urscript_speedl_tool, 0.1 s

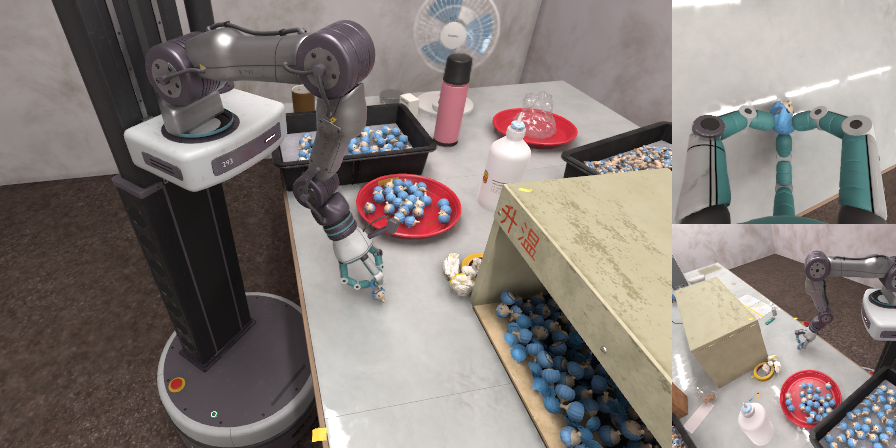R 72 610 555, 48 84 -25, -50 2 -87, 18, tips 0 -17 110, 13 8 110, -13 7 111. Camera 646, 0 64 77, 100 1 0

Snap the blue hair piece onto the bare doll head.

speedl(in_tool([-0.005, 0.004, 0.016, 0.02, 0.21, 0.01]), a=5)
rq_move(224)
set_thumb([0.000, 0.000, 0.000])
set_index([0.000, 0.000, 0.000])
set_middle([0.000, 0.000, 0.000])
